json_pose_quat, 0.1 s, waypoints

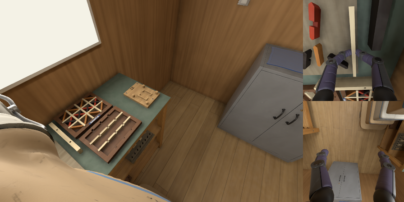R 264 -374 344, 0 0 -100, 0 100 0, 126, tips 0 -74 146, 0 74 147. L -22 642 31, 0 -1 -100, 8 100 -1, 4, tips 0 11 146, 0 -10 147. Base. Head 31 49. Camera 80 42 692, 56 34 -75, 52 -85 0
{"right": {"position": [0.264, -0.374, 0.344], "rotation": [0.001, 0.000, -1.000, 0.000], "gripper": 0.126, "thumb": [0.000, -0.074, 0.146], "index": [0.000, 0.074, 0.147]}, "left": {"position": [-0.022, 0.642, 0.031], "rotation": [0.000, -0.040, -0.999, 0.003], "gripper": 0.004, "thumb": [0.000, 0.011, 0.146], "index": [0.000, -0.010, 0.147]}, "base": [0.000, 0.000, 0.000], "head": [0.549, 0.851]}

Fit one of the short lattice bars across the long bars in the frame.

{"right": {"position": [0.263, -0.374, 0.344], "rotation": [0.000, 0.000, -1.000, -0.001]}, "left": {"position": [-0.022, 0.642, 0.038], "rotation": [-0.002, -0.039, -0.999, 0.005], "gripper": 0.000, "thumb": [0.000, -0.018, 0.127], "index": [0.000, 0.031, 0.116]}, "base": [0.000, 0.000, -0.001], "head": [0.538, 0.851]}
